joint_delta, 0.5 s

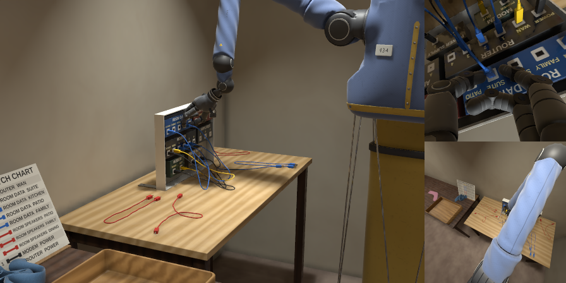R joints -4 121 -66 127 -21 -51 125, 249 -901 1097, 13 -71 -69, 92 -18 36, 0, tips 0 -28 173, 15 15 177, -15 -25 119. Torso joints 916. Base. Camera 2126 532 1573, -80 -55 -23, -57 82 0

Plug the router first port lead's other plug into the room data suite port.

R453510521498519502517499t500502500i500497503m500500500 B500500500
